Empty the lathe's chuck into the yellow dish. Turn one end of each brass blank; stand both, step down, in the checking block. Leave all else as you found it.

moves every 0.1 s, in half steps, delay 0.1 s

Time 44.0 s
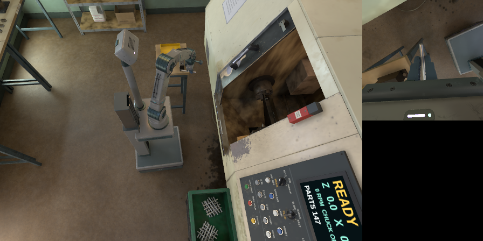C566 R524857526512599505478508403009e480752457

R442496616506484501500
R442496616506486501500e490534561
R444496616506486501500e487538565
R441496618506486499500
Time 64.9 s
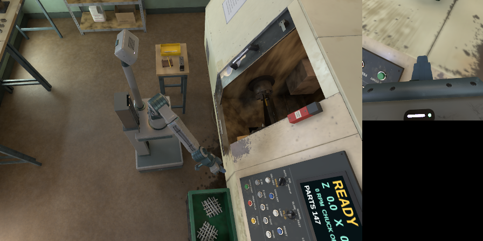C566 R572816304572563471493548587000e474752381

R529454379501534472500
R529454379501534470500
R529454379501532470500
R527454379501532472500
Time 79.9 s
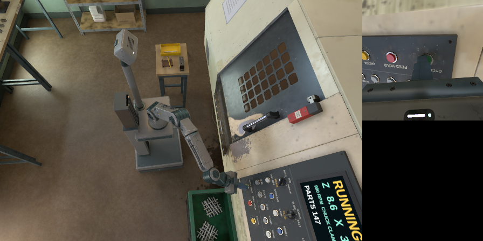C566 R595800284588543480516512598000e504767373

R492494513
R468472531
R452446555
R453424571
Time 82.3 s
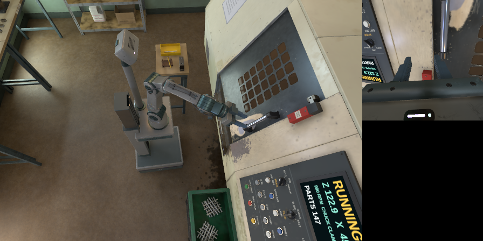C566 R584735355588543481515511598046e467743414

hold
hold
hold
hold
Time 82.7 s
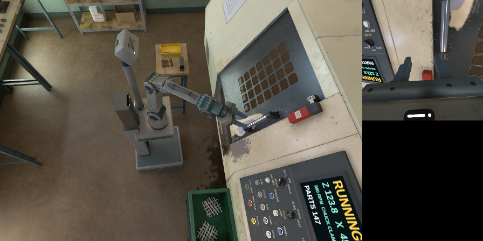C566 R584735355588543481515511598046e467743414

hold
hold
hold
hold
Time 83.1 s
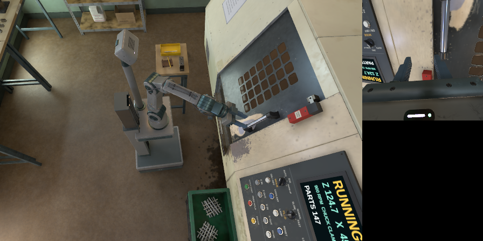C566 R584735355588543481515511598046e467743414

hold
hold
hold
hold
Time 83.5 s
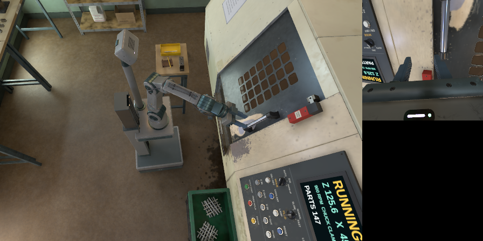C566 R584735355588543481515511598046e467743414

hold
hold
hold
hold
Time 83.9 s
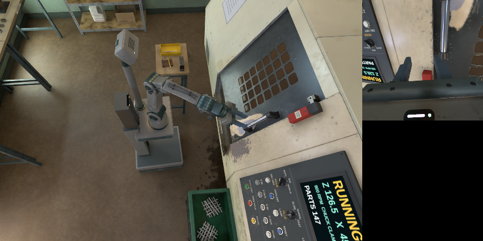C566 R584735355588543481515511598046e467743414

hold
hold
hold
hold
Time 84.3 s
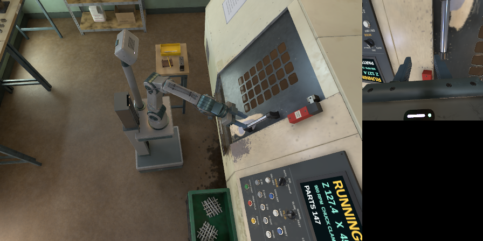C566 R584735355588543481515511598046e467743414

hold
hold
hold
hold
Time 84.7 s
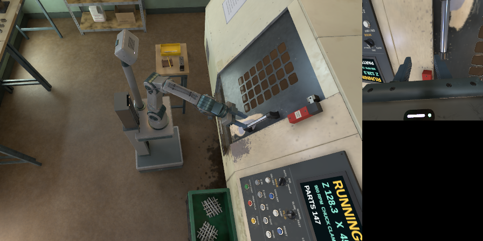C566 R584735355588543481515511598046e467743414

hold
hold
hold
hold
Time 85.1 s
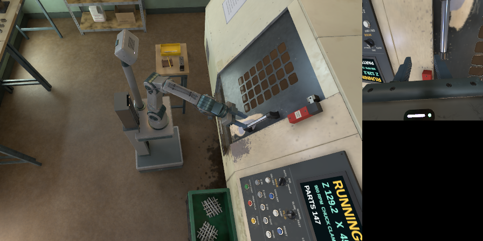C566 R584735355588543481515511598046e467743414

hold
hold
hold
hold
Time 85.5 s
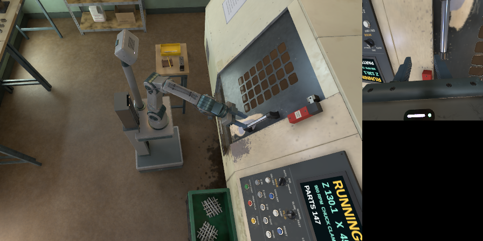C566 R584735355588543481515511598046e467743414

hold
hold
hold
hold
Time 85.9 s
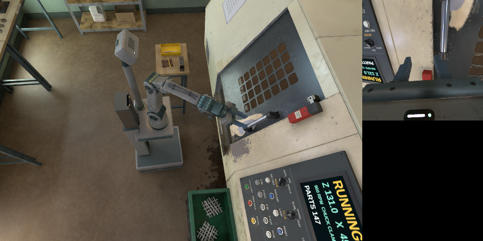C566 R584735355588543481515511598046e467743414

hold
hold
hold
hold
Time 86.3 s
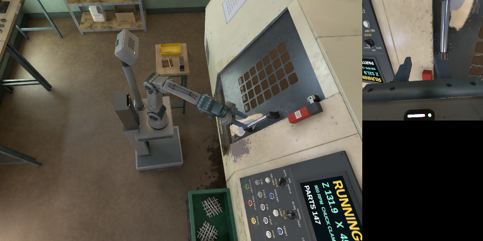C566 R584735355588543481515511598046e467743414

hold
hold
hold
hold
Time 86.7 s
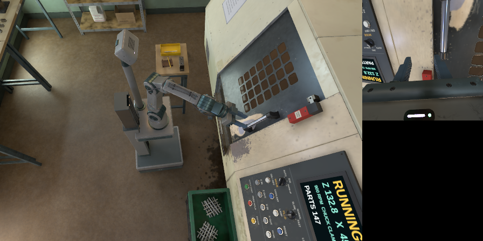C566 R584735355588543481515511598046e467743414

hold
hold
hold
hold
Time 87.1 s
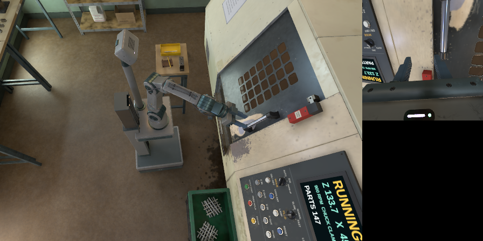C566 R584735355588543481515511598046e467743414

hold
hold
hold
hold
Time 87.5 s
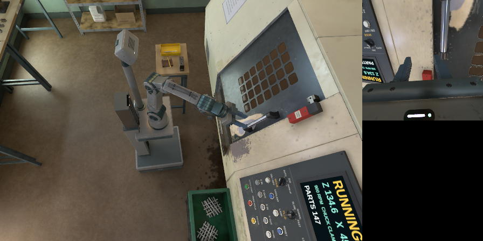C566 R584735355588543481515511598046e467743414

hold
hold
hold
hold
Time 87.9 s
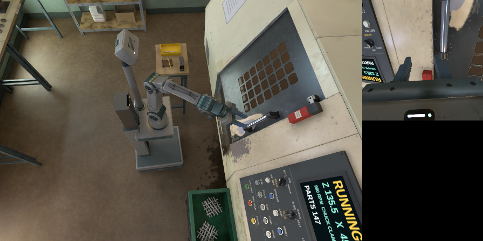C566 R584735355588543481515511598046e467743414

hold
hold
hold
hold
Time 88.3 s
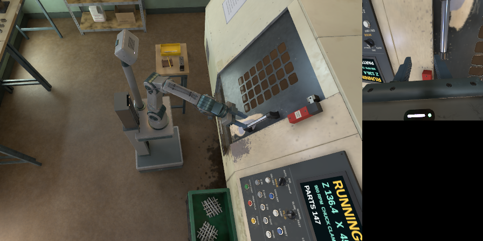C566 R584735355588543481515511598046e467743414

hold
hold
hold
hold
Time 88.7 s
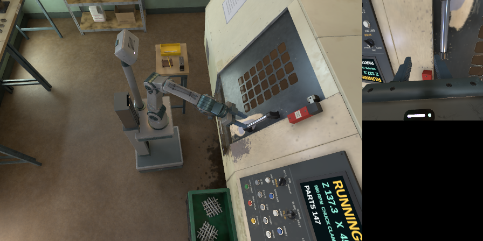C566 R584735355588543481515511598046e467743414

hold
hold
hold
hold
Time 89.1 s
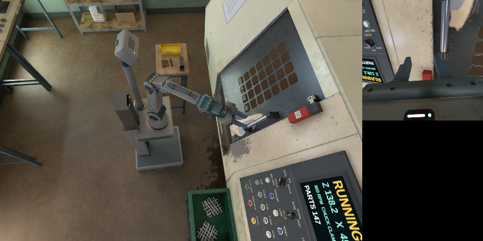C566 R584735355588543481515511598046e467743414

hold
hold
hold
hold
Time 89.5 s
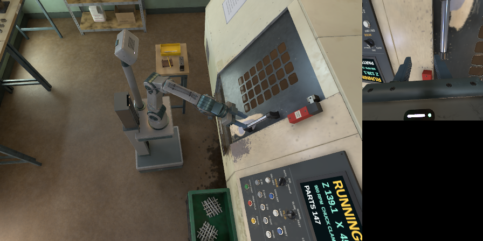C566 R584735355588543481515511598046e467743414

hold
hold
hold
hold
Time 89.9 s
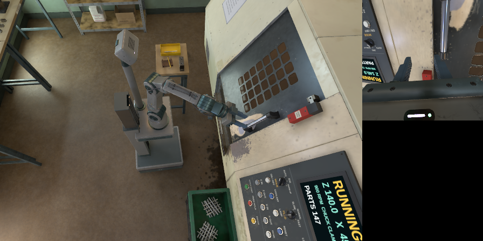C566 R584735355588543481515511598046e467743414

hold
hold
hold
hold
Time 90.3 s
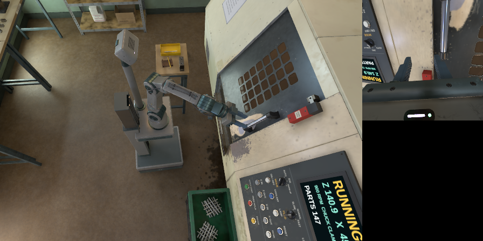C566 R584735355588543481515511598046e467743414

hold
hold
hold
hold
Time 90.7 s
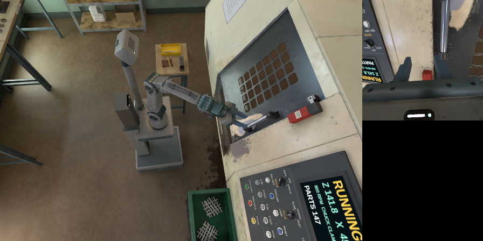C566 R584735355588543481515511598046e467743414

hold
hold
hold
hold
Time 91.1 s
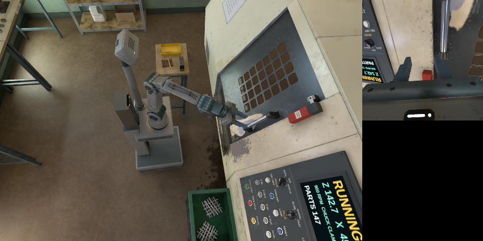C566 R584735355588543481515511598046e467743414

hold
hold
hold
hold
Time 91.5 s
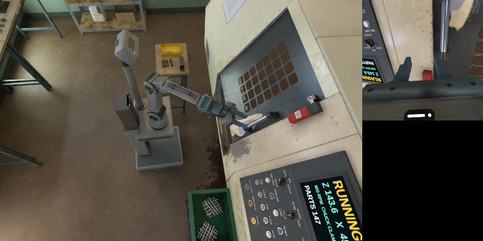C566 R584735355588543481515511598046e467743414

hold
hold
hold
hold
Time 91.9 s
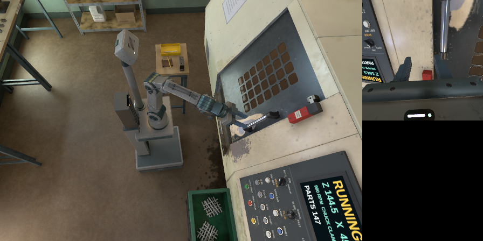C566 R584735355588543481515511598046e467743414

hold
hold
hold
hold
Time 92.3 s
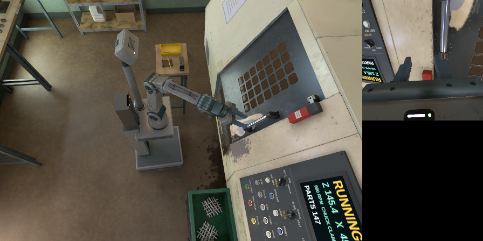C566 R584735355588543481515511598046e467743414

hold
hold
hold
hold
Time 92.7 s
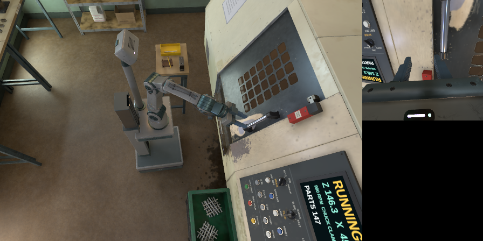C566 R584735355588543481515511598046e467743414

hold
hold
hold
hold
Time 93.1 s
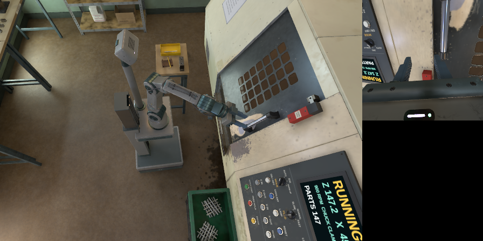C566 R584735355588543481515511598046e467743414

hold
hold
hold
hold
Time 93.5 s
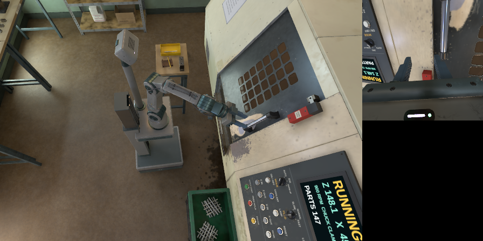C566 R584735355588543481515511598046e467743414

hold
hold
hold
hold
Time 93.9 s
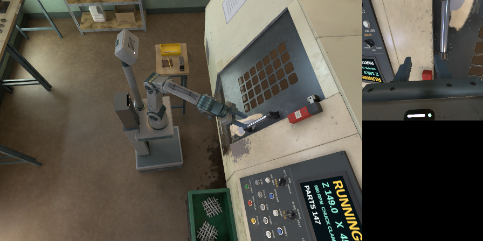C566 R584735355588543481515511598046e467743414

hold
hold
hold
hold
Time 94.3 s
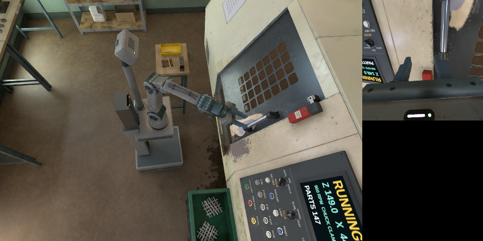C566 R584735355588543481515511598046e467743414

hold
hold
hold
hold
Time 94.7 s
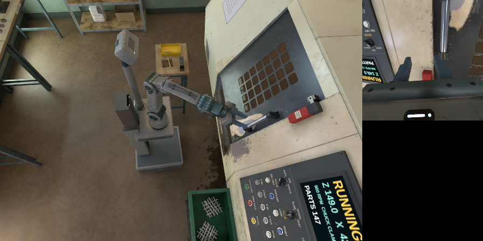C566 R584735355588543481515511598046e467743414

hold
hold
hold
hold
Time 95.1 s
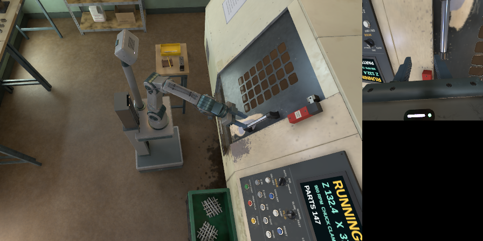C566 R584735355588543481515511598046e467743414

hold
hold
hold
hold
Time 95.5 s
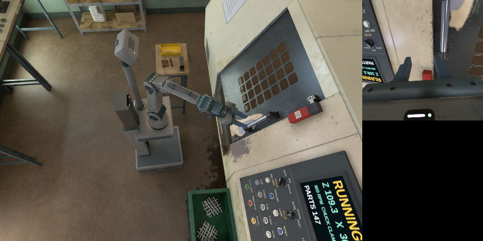C566 R584735355588543481515511598046e467743414

hold
hold
hold
hold
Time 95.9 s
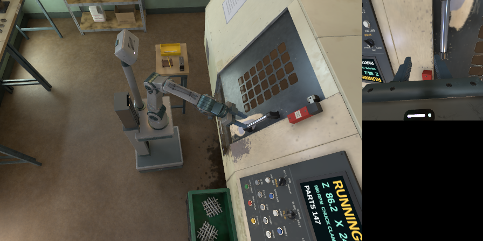C566 R584735355588543481515511598046e467743414

hold
hold
hold
hold
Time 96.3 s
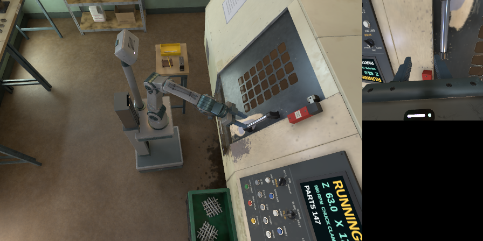C566 R584735355588543481515511598046e467743414

hold
hold
hold
hold
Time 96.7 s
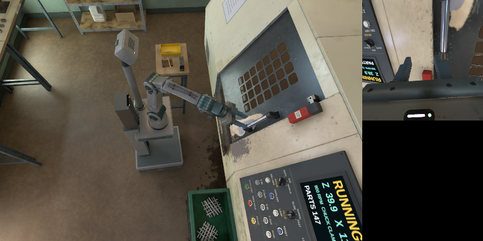C566 R584735355588543481515511598046e467743414

hold
hold
hold
hold
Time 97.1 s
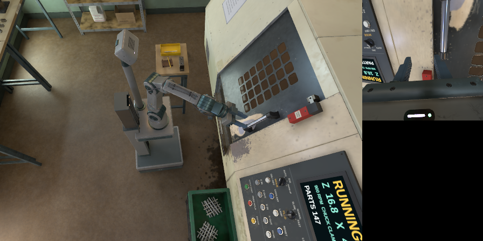C566 R584735355588543481515511598046e467743414

hold
hold
hold
hold
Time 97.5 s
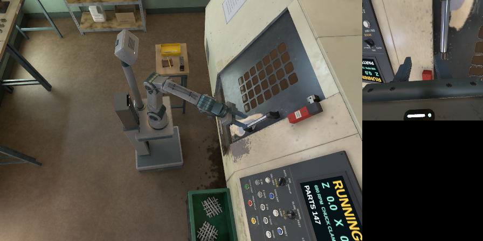C566 R584735355588543481515511598046e467743414

hold
hold
hold
hold
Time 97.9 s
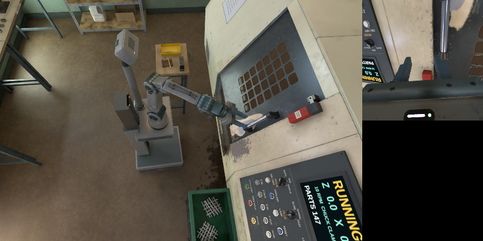C566 R584735355588543481515511598046e467743414

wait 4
R502502502
R504520511503494507500
R509542520508488515500
R515568529512480526500
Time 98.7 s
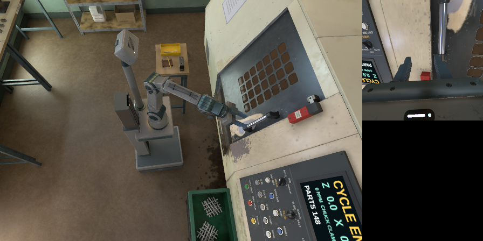C566 R585739357587548486511510599046e468743414

R520582536513476531500
R529580535514478527500
R538568529511484520500
R545554520506490513500
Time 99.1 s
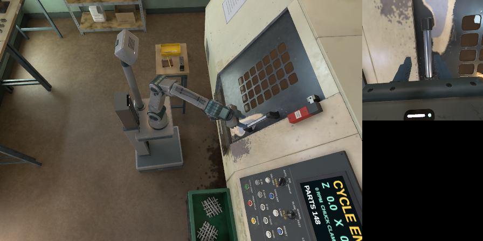C566 R589753363578562501496502600046e475744412

R553544513503494509500
R555536509
R558532506
R552526505
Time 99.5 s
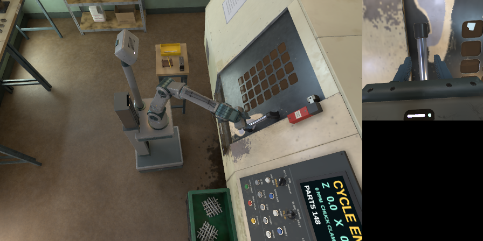C566 R600762365575566506492500600046e484746409

R540520503500500500460
R522510502500500498460
R508504501500500498468
hold
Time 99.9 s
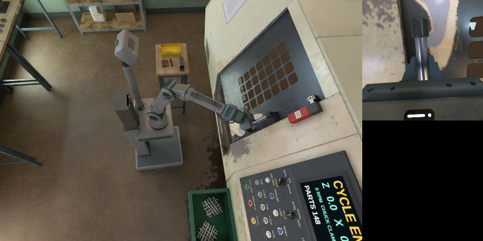C566 R607766366575566506493499600022e491748408

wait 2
R502502523
R500502549
R497502589
R492502629
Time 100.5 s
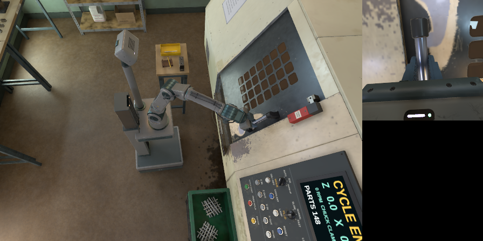C566 R607766367575566503495500600022e487747410

R491502663502492502500
R490502677
R491502675
R493502663
